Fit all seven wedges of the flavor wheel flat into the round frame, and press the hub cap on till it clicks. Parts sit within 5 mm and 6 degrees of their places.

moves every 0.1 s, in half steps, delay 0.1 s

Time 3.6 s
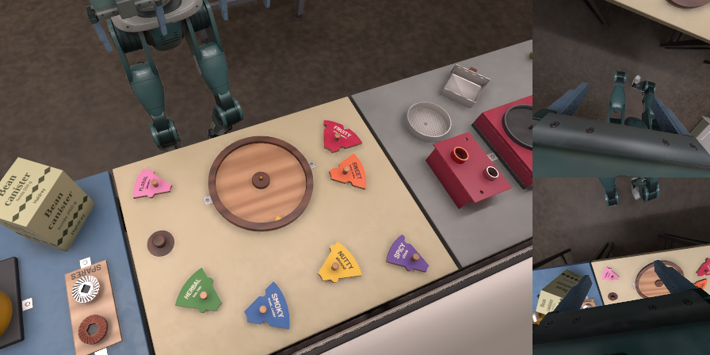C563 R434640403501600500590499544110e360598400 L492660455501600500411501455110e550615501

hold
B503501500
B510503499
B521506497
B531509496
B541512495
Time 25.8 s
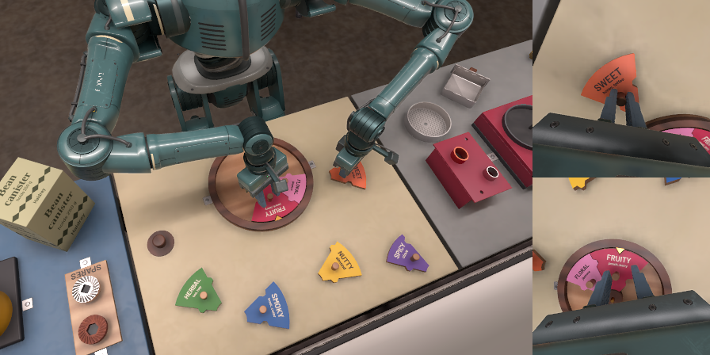C563 R506702334515597483427499432035e427637330 L561715364501600501435501424015e606637419

R436502405509500509500e444486505
R436502405509500508500e459488505
R436500405509500508500
R438500405507500509500
R438502405507500509500
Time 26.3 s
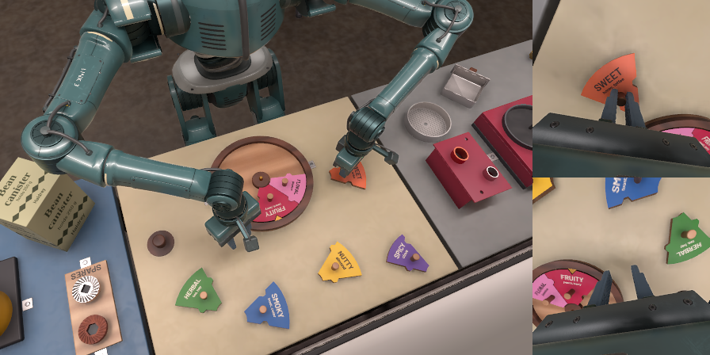C563 R488702309508599491427500432035e414635332 L561715364501600501435501424014e606637419

R438502407507500509500
R439508411507500509500
R446514418507500507500
R460518437505500505500
R472516459503500505500
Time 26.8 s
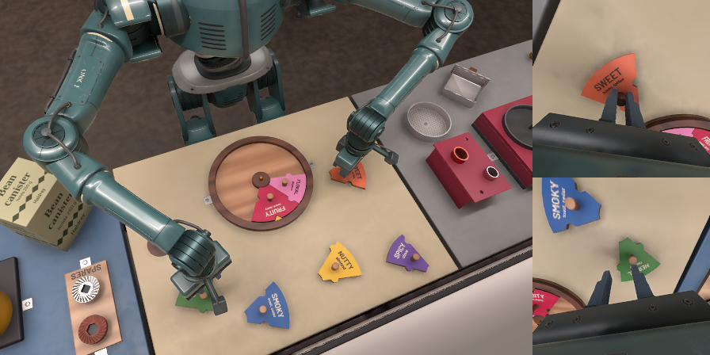C563 R472704286501600499427500432035e414636332 L561715364501600501435501424014e606637419

R485512479
R495506493
R500502498
hold
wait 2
L500488500
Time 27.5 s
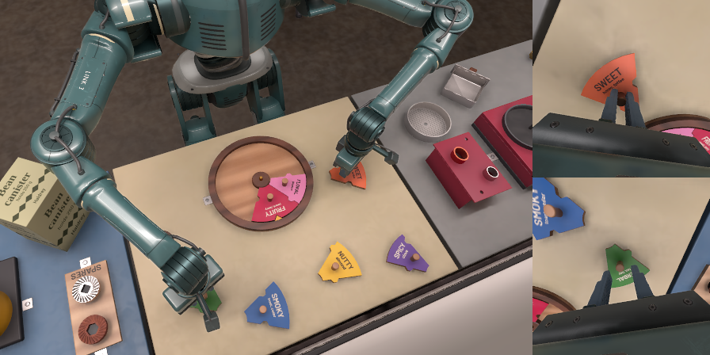C563 R469706282499600499427499432035e416637331 L561715364501600501435501424014e606637419

L500472500
R500500500 L498446500
L494428499500498500500
L478434500500492500500
L455456503500486500500
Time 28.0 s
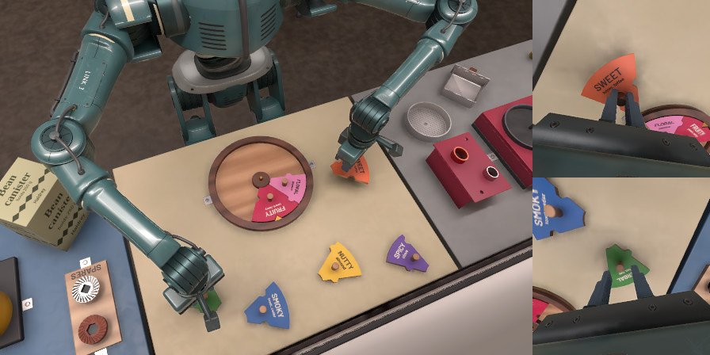C563 R470706282499600499427499432035e416637331 L560705364501600500435501424014e607633421

L424478504500478500500
L404492505500470500500
L395500507500468500500
L395502507500468500500e453502428
L400504506500468502500
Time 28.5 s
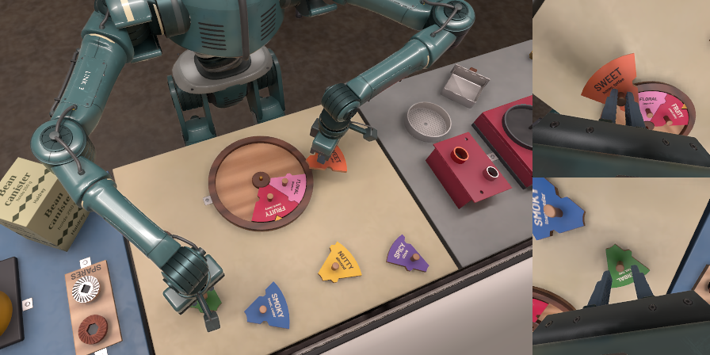C563 R469706282499600499427499432035e416637331 L540699366502600500453501411014e601632408

L408506505500470502500
L426516504500476500500
L447526504500484500500
L469530503500490502500
L486528502
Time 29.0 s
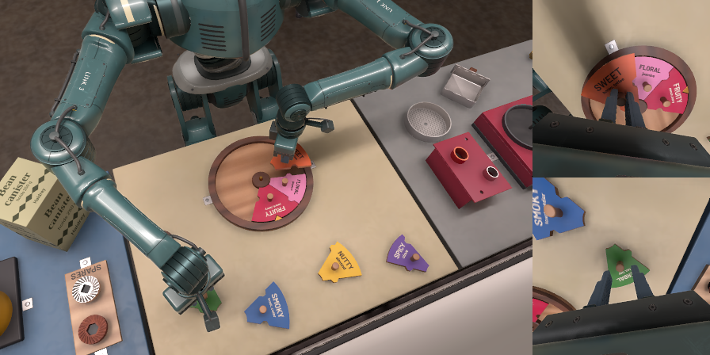C563 R469706282499600499427499432035e416637331 L519702367502600500474501403014e587635393

L496522501
L498516500500500500500
L500510500
hold
hold
